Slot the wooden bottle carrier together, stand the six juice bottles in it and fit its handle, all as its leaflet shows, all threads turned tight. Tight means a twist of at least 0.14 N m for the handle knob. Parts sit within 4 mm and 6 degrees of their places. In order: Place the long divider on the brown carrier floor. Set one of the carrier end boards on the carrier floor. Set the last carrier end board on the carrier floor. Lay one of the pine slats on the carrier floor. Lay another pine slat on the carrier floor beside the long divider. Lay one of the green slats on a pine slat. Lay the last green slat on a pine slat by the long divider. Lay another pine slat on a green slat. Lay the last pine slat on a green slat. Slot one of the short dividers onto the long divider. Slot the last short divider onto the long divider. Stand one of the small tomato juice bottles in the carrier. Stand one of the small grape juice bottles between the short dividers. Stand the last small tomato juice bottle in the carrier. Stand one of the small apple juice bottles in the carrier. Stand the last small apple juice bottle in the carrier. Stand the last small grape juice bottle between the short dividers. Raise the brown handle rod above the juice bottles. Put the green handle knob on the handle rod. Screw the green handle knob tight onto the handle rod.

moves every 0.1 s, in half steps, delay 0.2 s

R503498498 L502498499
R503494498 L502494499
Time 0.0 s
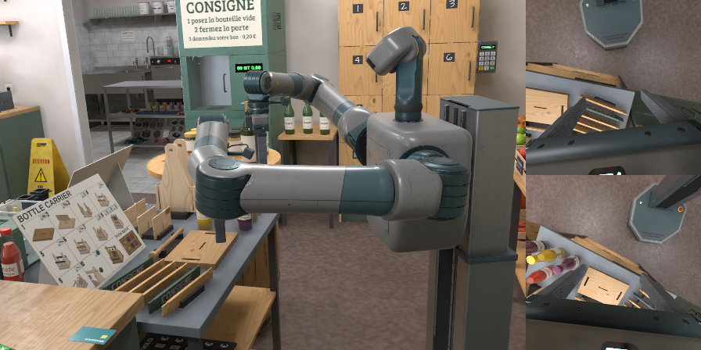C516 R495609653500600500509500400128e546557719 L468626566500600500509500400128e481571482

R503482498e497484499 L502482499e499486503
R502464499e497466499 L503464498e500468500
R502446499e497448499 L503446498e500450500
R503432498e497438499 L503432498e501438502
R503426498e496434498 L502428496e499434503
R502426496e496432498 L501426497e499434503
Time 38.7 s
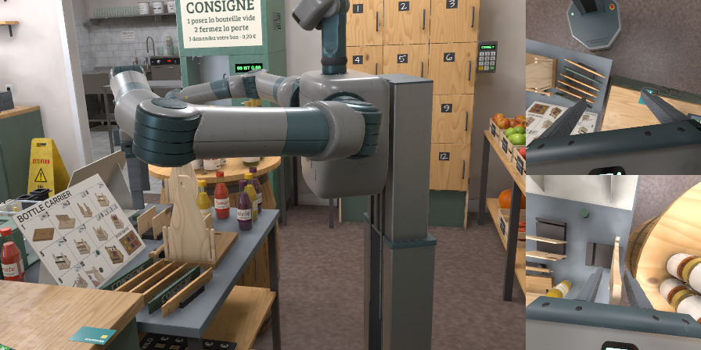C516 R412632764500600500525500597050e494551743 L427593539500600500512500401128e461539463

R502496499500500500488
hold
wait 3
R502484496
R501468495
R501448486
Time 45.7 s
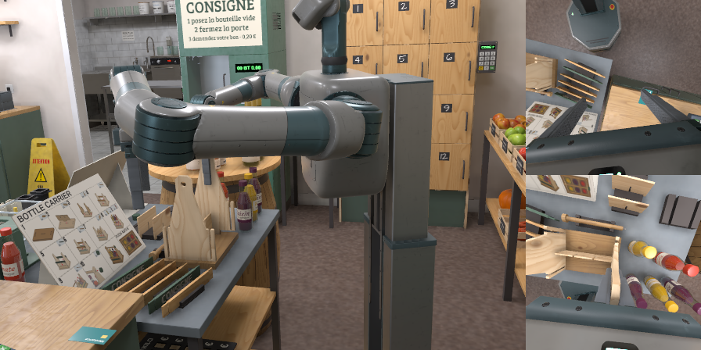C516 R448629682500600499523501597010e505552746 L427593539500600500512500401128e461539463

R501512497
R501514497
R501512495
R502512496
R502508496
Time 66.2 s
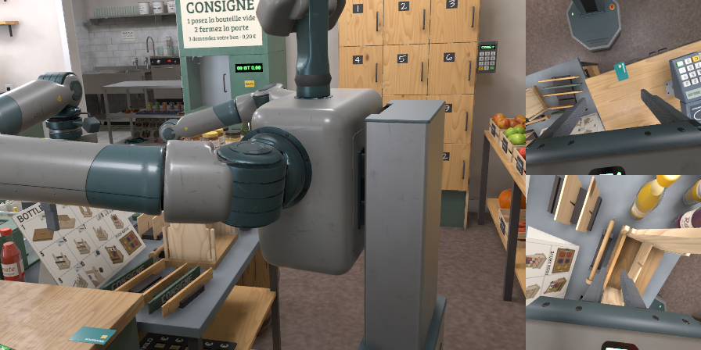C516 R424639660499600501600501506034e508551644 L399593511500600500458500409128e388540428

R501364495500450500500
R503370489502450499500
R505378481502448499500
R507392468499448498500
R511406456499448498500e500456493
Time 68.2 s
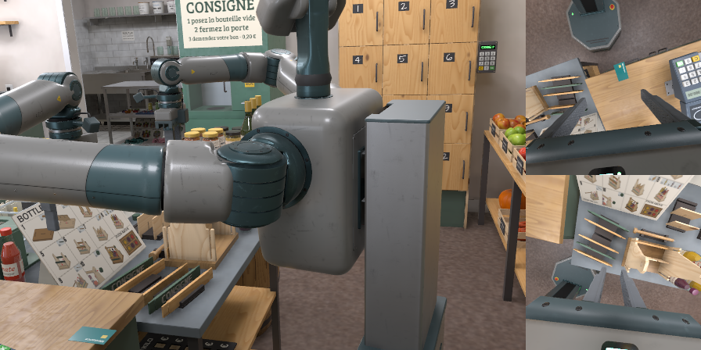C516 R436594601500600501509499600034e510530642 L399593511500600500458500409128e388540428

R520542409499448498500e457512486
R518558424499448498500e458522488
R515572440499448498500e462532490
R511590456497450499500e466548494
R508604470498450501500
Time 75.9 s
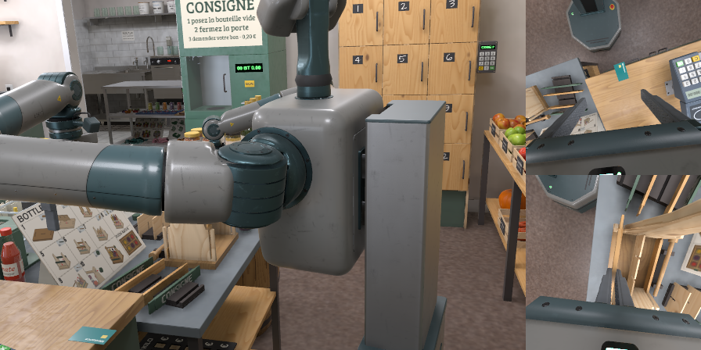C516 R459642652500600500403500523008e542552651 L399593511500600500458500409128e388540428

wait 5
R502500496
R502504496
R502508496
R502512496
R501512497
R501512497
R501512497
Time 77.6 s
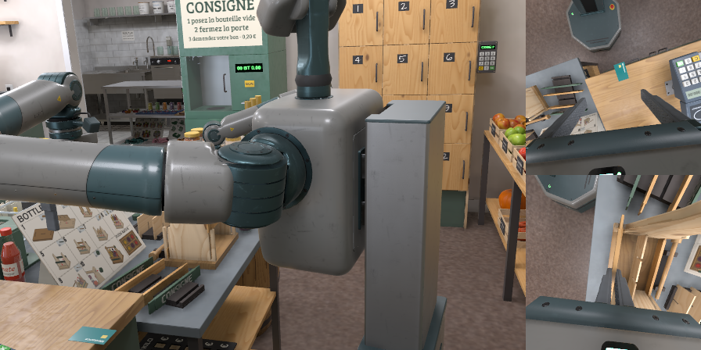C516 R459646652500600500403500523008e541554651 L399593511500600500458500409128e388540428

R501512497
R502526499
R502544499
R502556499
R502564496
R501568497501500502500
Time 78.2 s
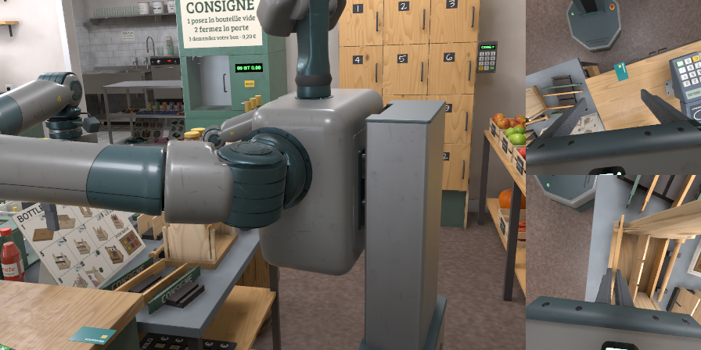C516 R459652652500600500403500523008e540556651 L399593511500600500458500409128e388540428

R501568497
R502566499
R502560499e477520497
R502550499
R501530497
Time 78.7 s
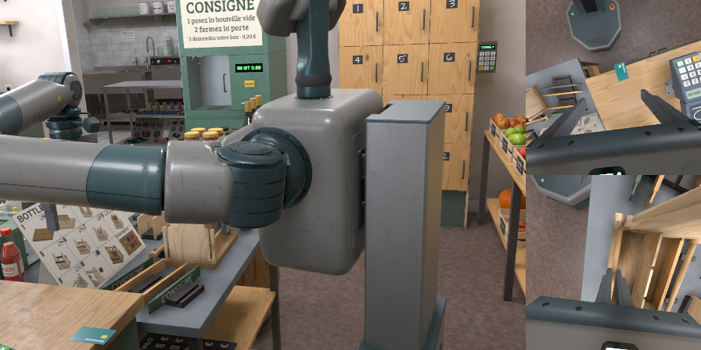C516 R459666652500600500403500523008e536561650 L399593511500600500458500409128e388540428

hold
hold
hold
R501500497500500500522
hold
hold
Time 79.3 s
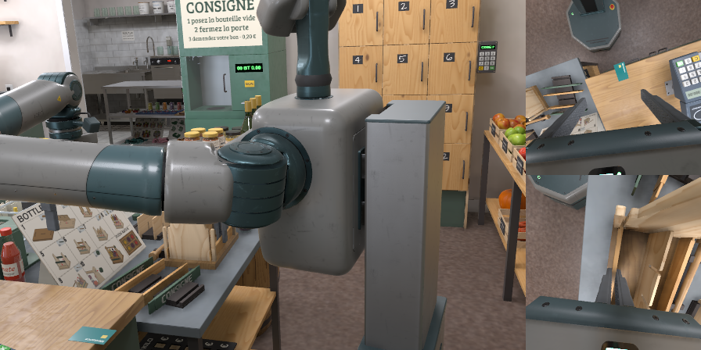C516 R459670652500600500403500523008e535562650 L399593511500600500458500409128e388540428

hold
hold
hold
R502478499
R502458499502500499504
R501428497
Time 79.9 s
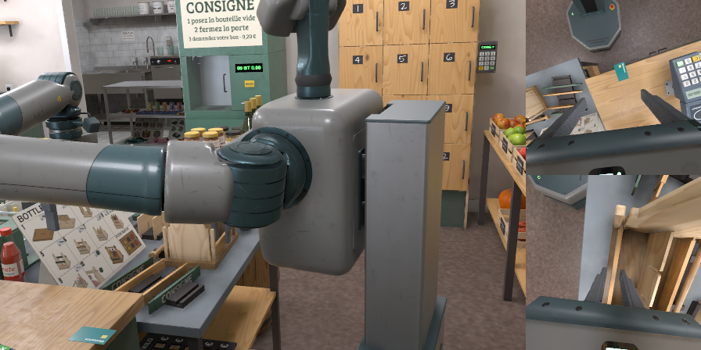C516 R459670652500600500403500523030e535562650 L399593511500600500458500409128e388540428

R502404496500502500500
R498380497500504500500
R490368499500506500500
R456376501500506500500e473454498
R422400502500508500500
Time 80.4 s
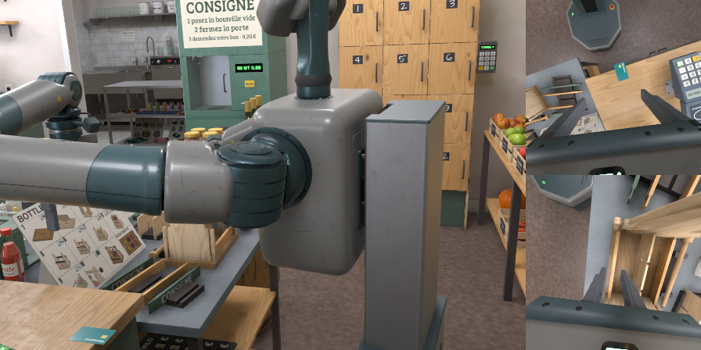C516 R459652652499600501403499525034e540556651 L399593511500600500458500409128e388540428

R386436508500508500500
R366466510499508498500
R355484510500508500500
R352494509502506499500
R349498502503508501500
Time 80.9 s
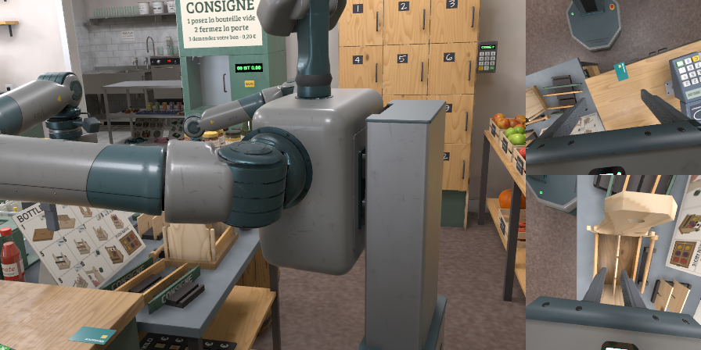C516 R438639654500600500405500530034e521551648 L399593511500600500458500409128e388540428

R351506489503508501500
R360514465501508502500e351522433
R374526438501508502500e362524429
R397536410504508502500
R421544387504508502500
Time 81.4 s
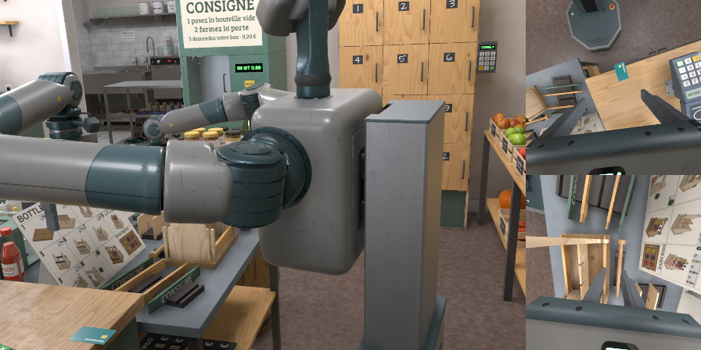C516 R410641651501600499406501535034e492554637 L399593511500600500458500409128e388539428

R445546372502508503500
R460548363501508502500
R470550360
R473552358500506500500
R473552358500506500500
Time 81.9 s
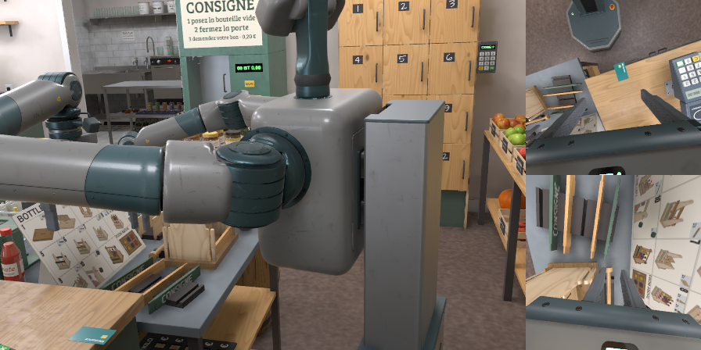C516 R397650627500600501408500540034e480558629 L399593511500600500458500409128e388540428

R474552364498508501500
R481552395
R489550432
R497534467
R501520486
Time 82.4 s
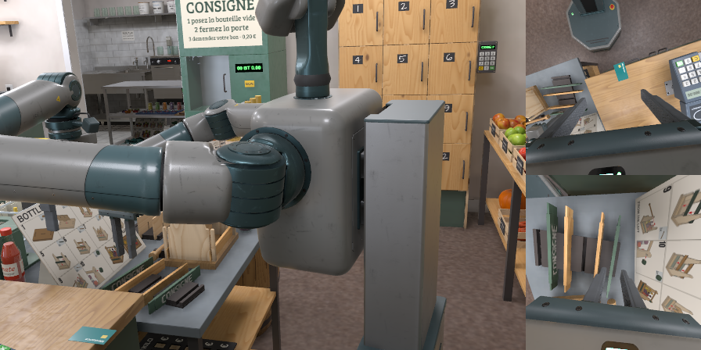C516 R392661604500600501410500544034e471564621 L399593511500600500458500409128e388540428

hold
hold
R502498499
hold
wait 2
R503498501
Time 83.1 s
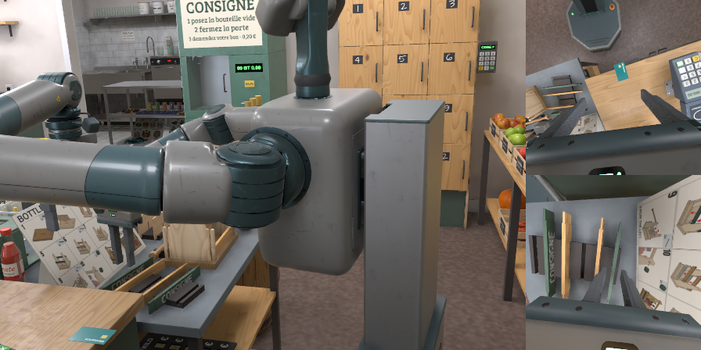C516 R392664602500600500410500544034e470566620 L399593511500600500458500409128e388540428

Re494498494
R503498501
hold
hold
hold
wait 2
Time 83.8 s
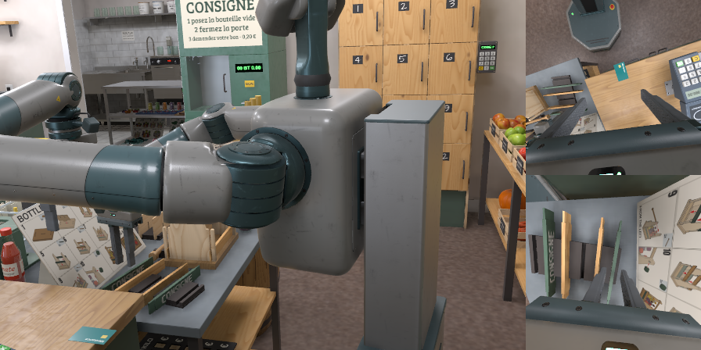C516 R392664603500600500410500544034e470565620 L399593511500600500458500409128e388540428

hold
R503512501
R503528501
R503546501
R502554499
R503550498
R502538499
R503522501
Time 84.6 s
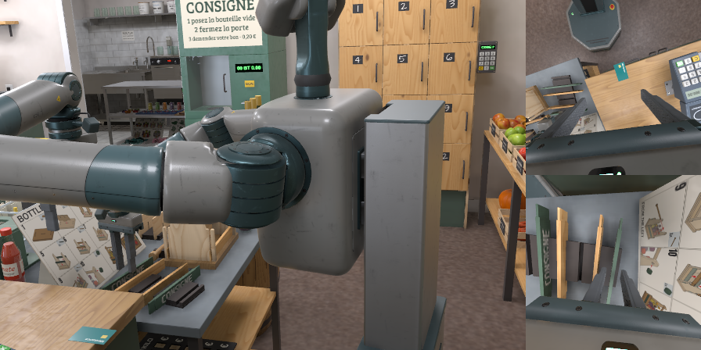C516 R392671603500600500410500544034e469570619 L399593511500600500458500409128e388540428

hold
hold
hold
R502498499500502500466
hold
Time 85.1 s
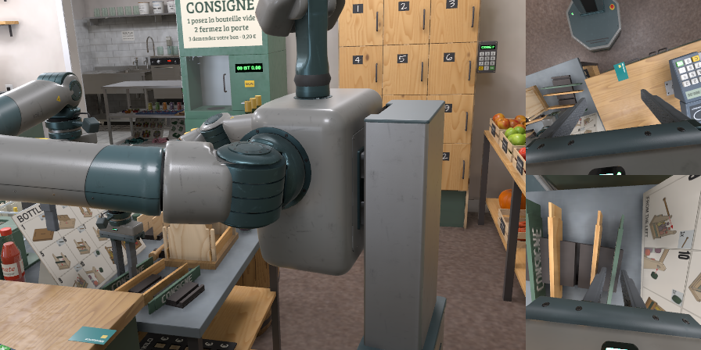C516 R392675603500600500410500544034e469572618 L399593511500600500458500409128e388540428

hold
hold
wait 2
R502484499
R503470501
R506448506500498500500
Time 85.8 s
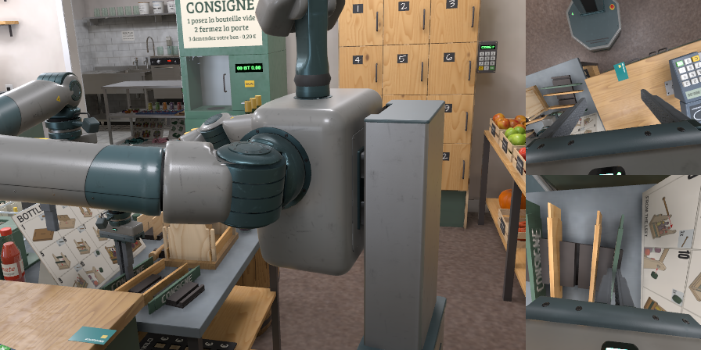C516 R392675603500600500410500545008e469572618 L399593511500600500458500409128e388540428

R511430514
R523414535500494500500
R533402555500492500500
R541394573500490500500
R545390578500490500500
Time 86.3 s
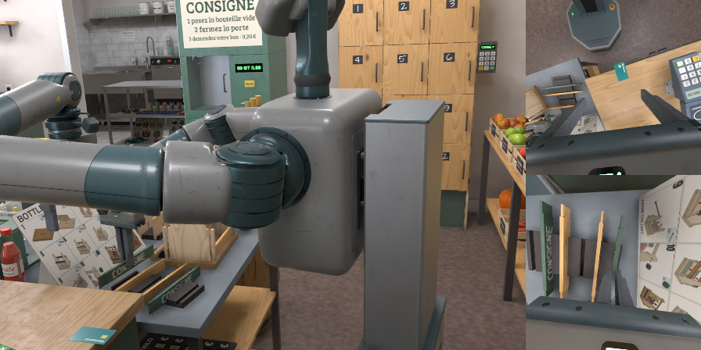C516 R395662607500600501409500542008e474564624 L399593511500600500458500409128e388540428

R547390582499490498500
R548392583501488497500e552440536
R551402589501488497500
R553412596502488499500
R559436607500488500500
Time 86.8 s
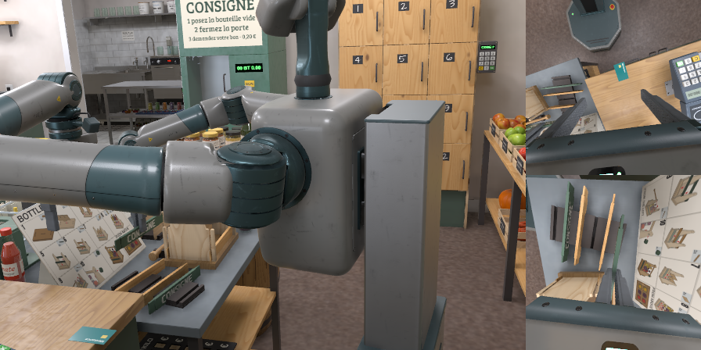C516 R403641624500600501406500535008e486552633 L399593511500600500458500409128e389540428

R563458614500488500500
R567484620500488500500
R567504620500488500500
R568520618502488499500
R565532605502490499500e539522519
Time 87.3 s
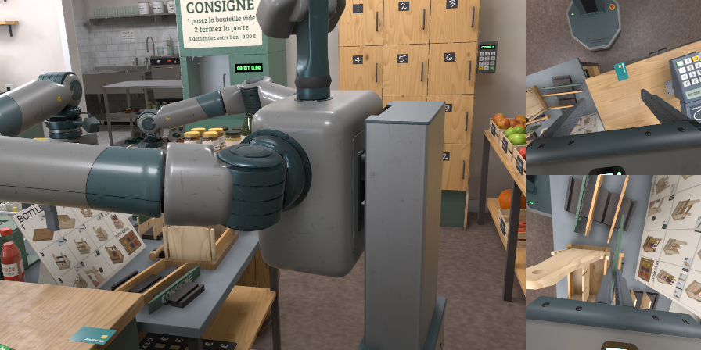C516 R415633646500600500404500527008e499549641 L399593511500600500458500409128e389540428

R552538571e526522512
R536542537e513520506
R519530512
hold
R503504498
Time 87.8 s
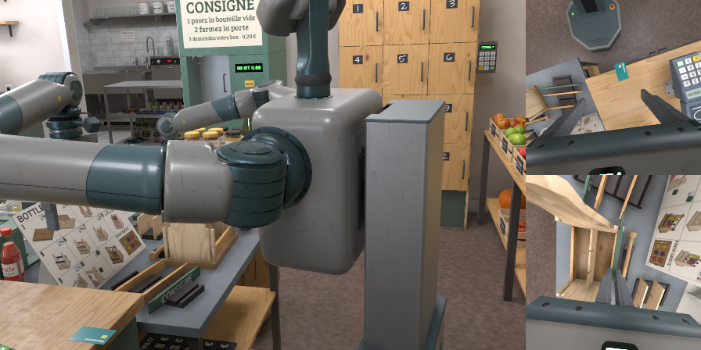C516 R424641660500600500403500523008e506553644 L399593511500600500458500409128e388540428

hold
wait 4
R500496496
hold
hold
R501496495
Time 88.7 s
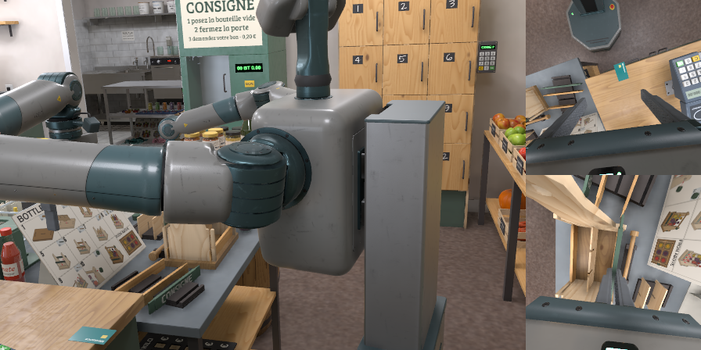C516 R425642660500600501403500523008e506553644 L399593511500600500458500409128e388540428

hold
hold
R501496497
hold
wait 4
R502500499
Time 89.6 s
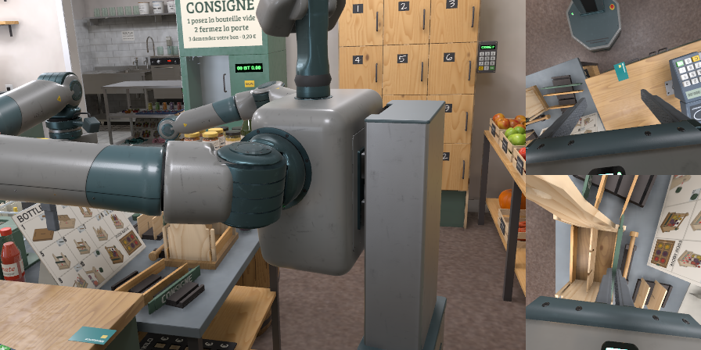C516 R424641660500600501403500523008e506553644 L399593511500600500458500409128e388540428

R502504499
R502508499
R502510499
R502512499
R503512498
R502512496
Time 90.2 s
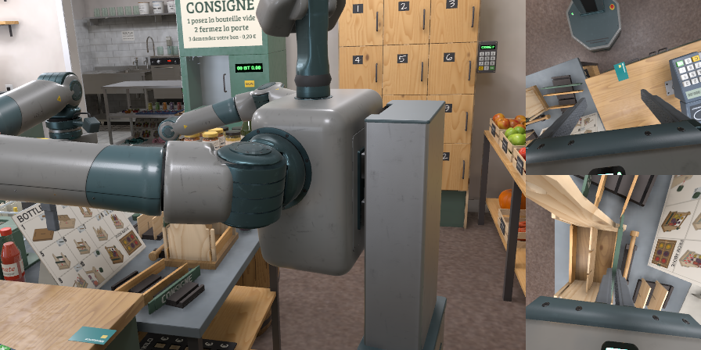C516 R425643660500600500403500523008e506554644 L399593511500600500458500409128e388540428

R502512496
R501510497
hold
hold
hold
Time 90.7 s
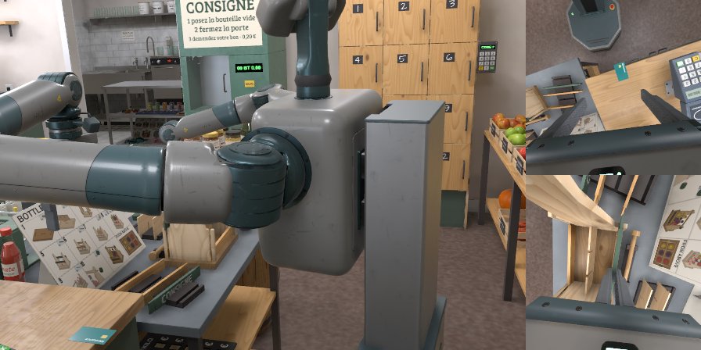C516 R425646660500600501403500523008e506556644 L399593511500600500458500409128e388540428

hold
R502508496
R502520496
R502536496
R501546497
R501554497
R501556497
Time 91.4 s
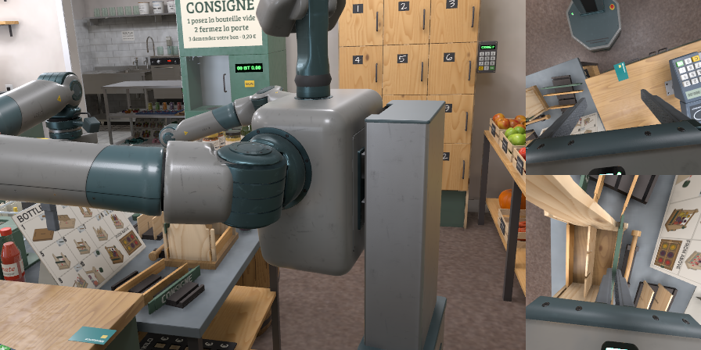C516 R425650660500600500403500523008e505558643 L399593511500600500458500409128e388540428

R501550497
R502540496
R501524497
hold
R501502497
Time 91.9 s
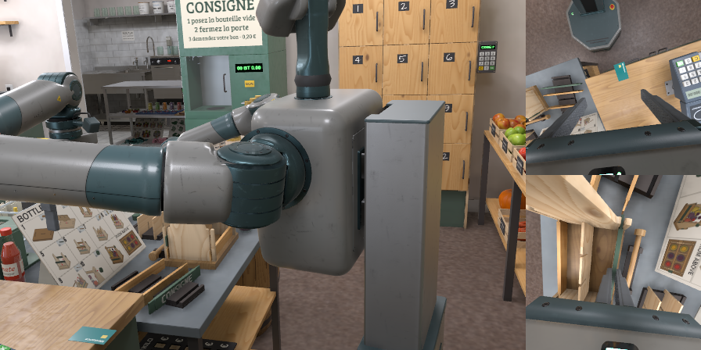C516 R425660660500600500403500523008e503563642 L399593511500600500458500409128e388540428

R501498497498500501500
hold
R502498499500500500500
R503498498500500500522
hold
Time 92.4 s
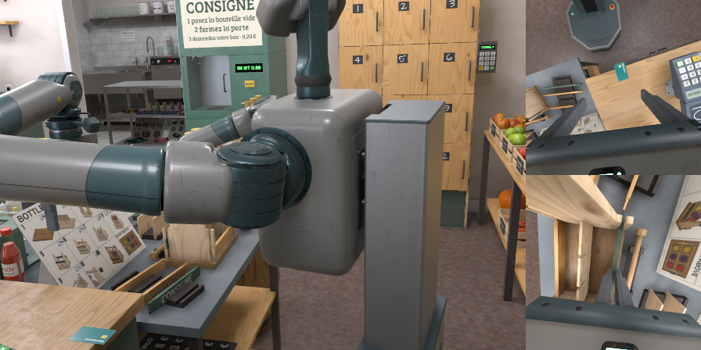C516 R424661660500600500403500523008e503564642 L399593511500600500458500409128e388540428

hold
R501496497
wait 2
R501480497
R501460497500500500504
R501428497
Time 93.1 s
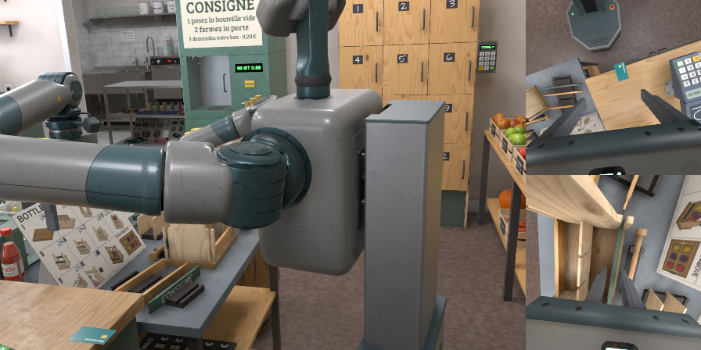C516 R425662660500600500403500523030e503564642 L399593511500600500458500409128e388540428

R500402496500502500500e505450504
R490384483500504500500
R477380465500508500500
R451410434500508500500
R430446407500508500500
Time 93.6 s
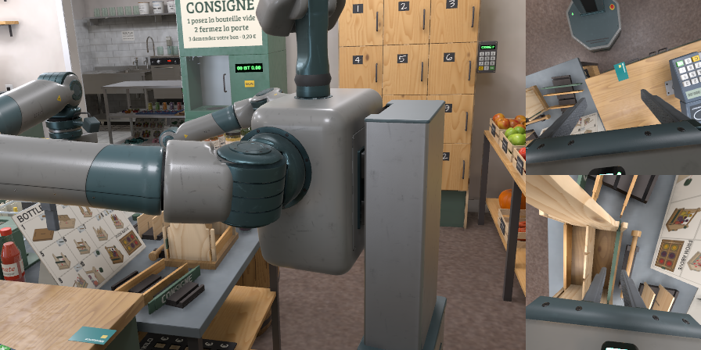C516 R424646659500600500403500524034e505554643 L399593511500600500458500409128e388539428

R414476388499508498500
R406490379499508498500
R409496375500508500500e399496444
R417502370500508500500e405498443
R439512364501508502500
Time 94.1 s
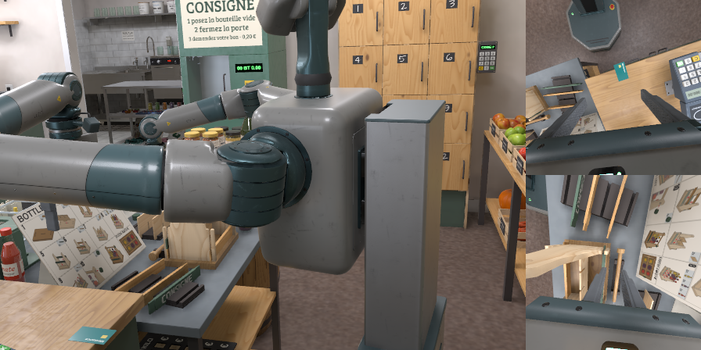C516 R409637641500600500405500530034e491551636 L399593511500600500458500409128e388540428

R467520359500510500500
R507536360500510500500
R543546369500510500500
R575552383498510501500
R593554395498508501500
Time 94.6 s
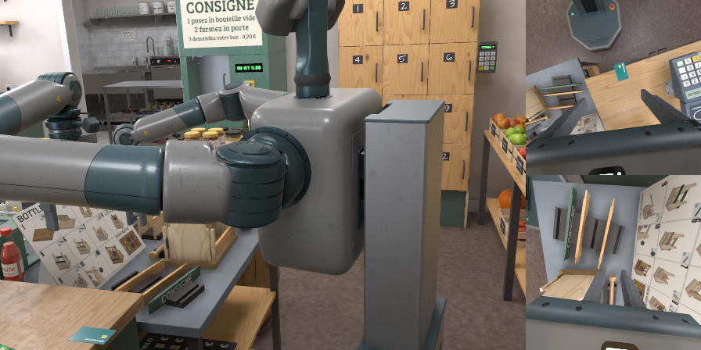C516 R400641615501600500407500536034e482551630 L399593511500600500458500409128e388539428

R606556401498508501500
R610556404498508501500e527522519
R610556404497508499500e519520512
R606556409499508498500
R582556427
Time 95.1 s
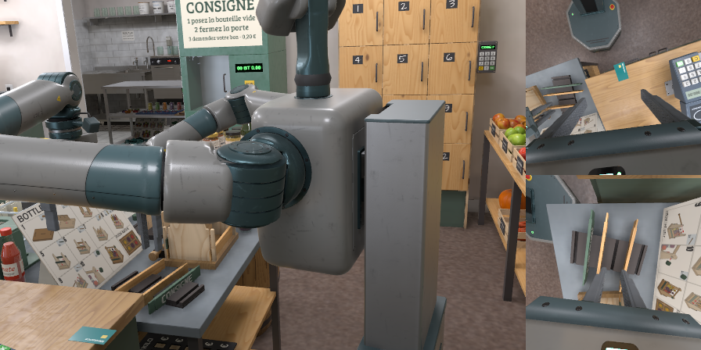C516 R419653594499600501409499541034e488555635 L399593511500600500458500409128e388540428

R556552453
R528538476
hold
hold
hold
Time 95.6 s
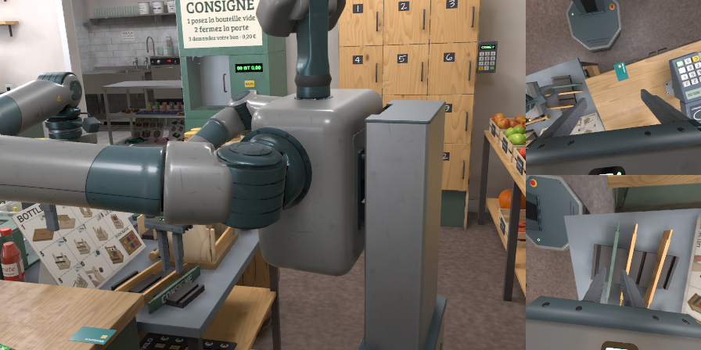C516 R431663583500600500410500544034e488560635 L399593511500600500458500409128e388540428

hold
hold
hold
hold
R501500502
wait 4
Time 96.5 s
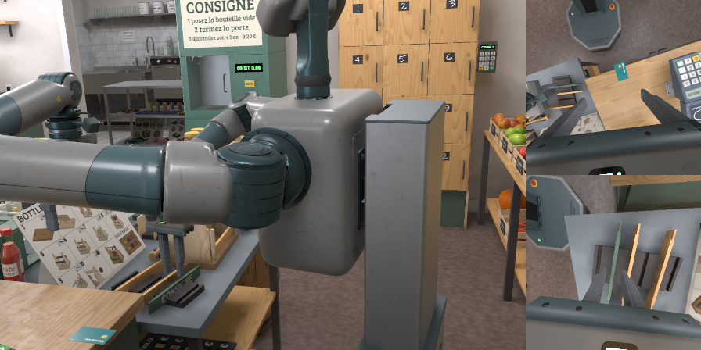C516 R432664583500600500410500544034e489560635 L399593511500600500458500409128e388540428

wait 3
R502512499
R503526498498502501500
R503546498
R503556498
R502552499
R502538499501500502500
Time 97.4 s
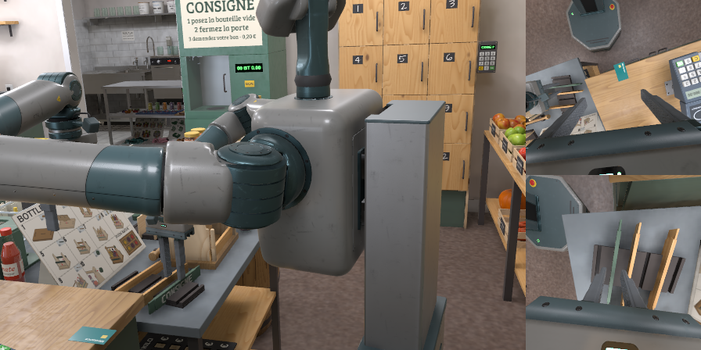C516 R432668583500600499411500545034e488564635 L399593511500600500458500409128e388540428

R501522497
hold
hold
hold
hold
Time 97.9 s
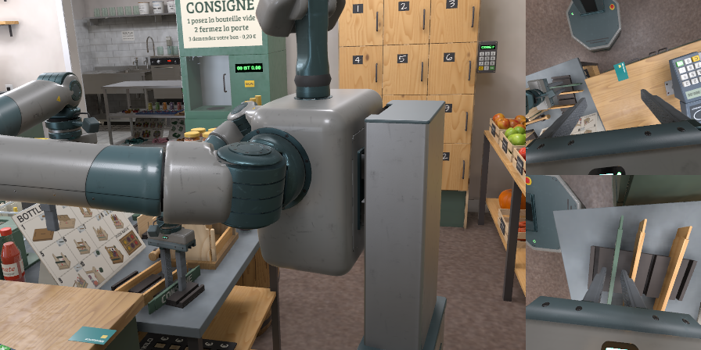C516 R432675583500600500411500545034e488567634 L399593511500600500458500409128e388540428

R502498499500500500466
hold
hold
hold
hold
hold
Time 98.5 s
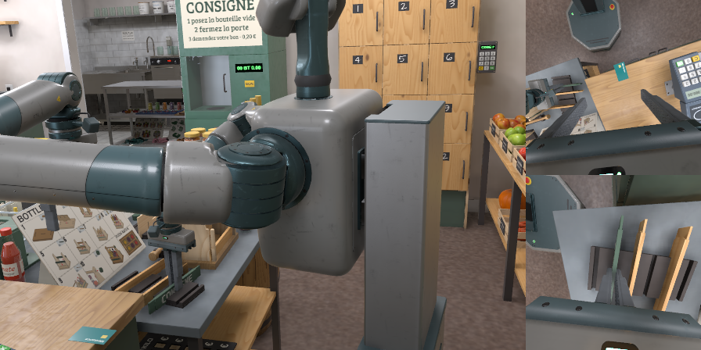C516 R432675583500600500411500545008e488567634 L399593511500600500458500409128e388540428

R502484499
R504468500
R519450508500498500500
R541440515500496500500e535462523
R576440529500494500500e565456538
R608446540500494500500
R628452549500492500500
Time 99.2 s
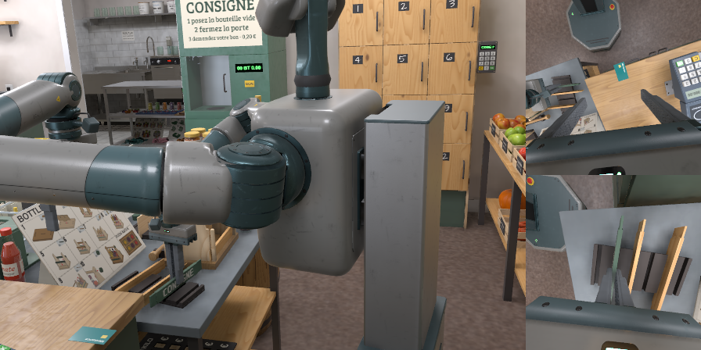C516 R435668584499600500410499544008e493562638 L399593511500600500458500409128e388540428

R637454553499492498500
R638454555501490497500
R633452563501490497500
R616448577501490497500e660470530
R597444596501490497500e657472520 Le499504503
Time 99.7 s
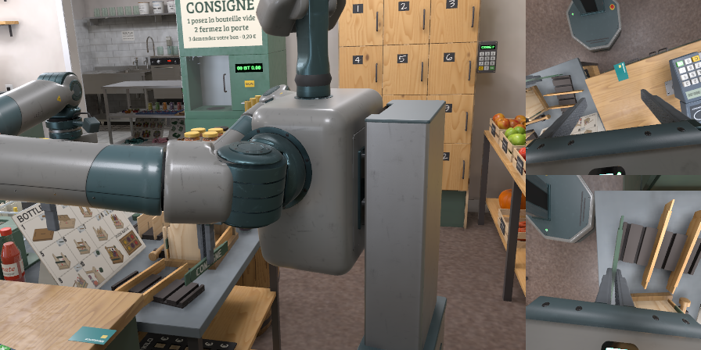C516 R459658595499600500408499538008e521556648 L399593511500600500458500409128e388540428

R562444615501488497500e634472510
R526444629501488497500
R491448636502488499500
R466450637502490499500
R451452636500490500500
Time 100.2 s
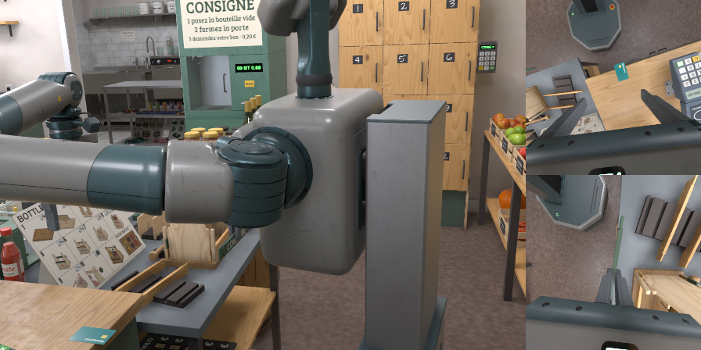C516 R474648615500600499405500531008e547551651 L400593511500600500458500409128e388540428

R447452637500492500500
R445458633503492501500e469482500
R447466625503492501500e455480499
R456492589e451490499
R466514553
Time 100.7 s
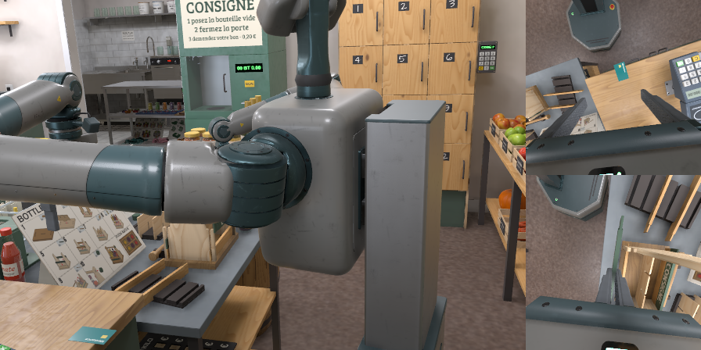C516 R464639643500600499403501525008e545548651 L399593511500600500458500409128e388540428

R482522520
hold
hold
hold
R501498497
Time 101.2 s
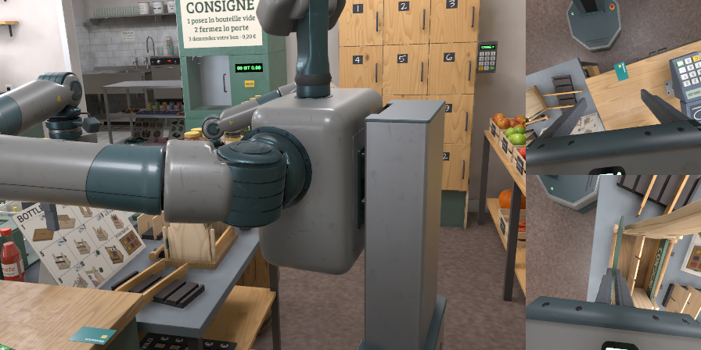C516 R459641652500600499403500523008e541548650 L399593511500600500458500409128e388540428

hold
hold
hold
hold
R500496496
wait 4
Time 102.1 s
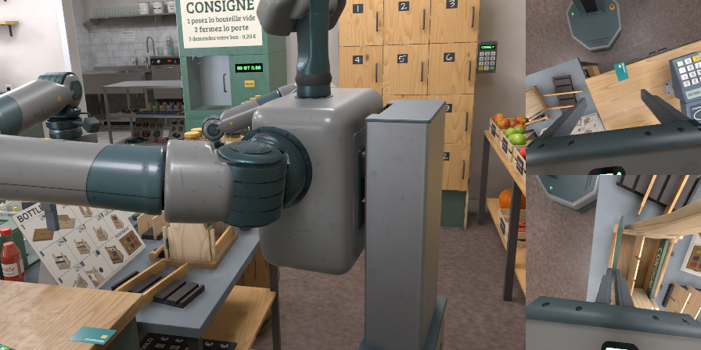C516 R459642652500600500403500523008e540548650 L399593511500600500458500409128e388540428

hold
R502500496
R502504496
R504508495
R502512496
R502512496
R502512496
R501512497
